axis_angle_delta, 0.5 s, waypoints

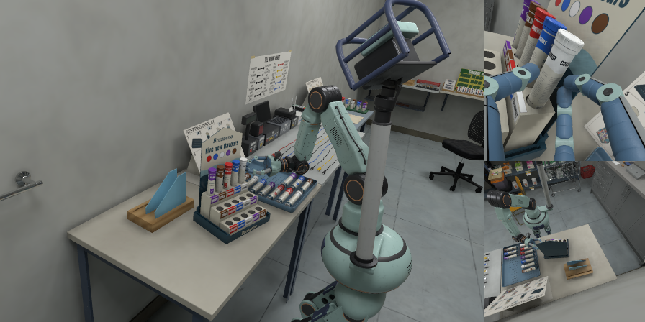R 462 6 198, 69 73 -1, 73 -69 -3, 22, tips 0 -40 147, 8 3 147, -7 4 147. Base. Camera -112 1261 853, 40 -82 -41, -87 -48 11

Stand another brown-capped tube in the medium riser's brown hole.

position: -1.3 1.5 9.4; rotation: 0.16 0.85 -0.50 20.3; gripper: 2.1; thumb: 0.0 0.0 0.0; index: -0.1 0.0 0.0; middle: 0.0 0.0 0.0
base: 0.0 0.0 0.0
